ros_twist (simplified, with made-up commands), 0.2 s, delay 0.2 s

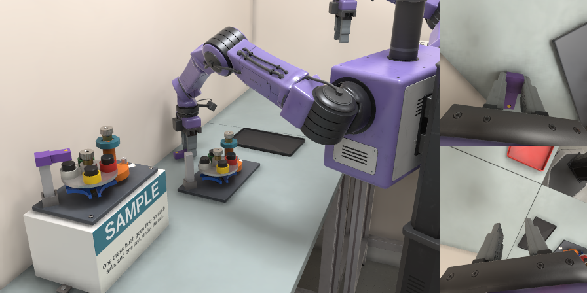R 450 -350 325, 0 0 -100, -82 57 0, 40. L 623 171 22, 0 0 -100, -95 31 0, 27. Base. Camera -473 1036 653, 68 -61 -41, -68 -74 -1

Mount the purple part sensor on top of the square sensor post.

right_twist: {linear: {x: 0.000, y: 0.000, z: 0.000}, angular: {x: 0.00, y: 0.00, z: 0.00}}
right_gripper: {position: 0.040}
left_twist: {linear: {x: -0.063, y: 0.052, z: 0.068}, angular: {x: -0.01, y: -0.03, z: -1.26}}
left_gripper: {position: 0.017}
cmd_vel: {linear: {x: 0.000, y: 0.000}, angular: {z: 0.00}}
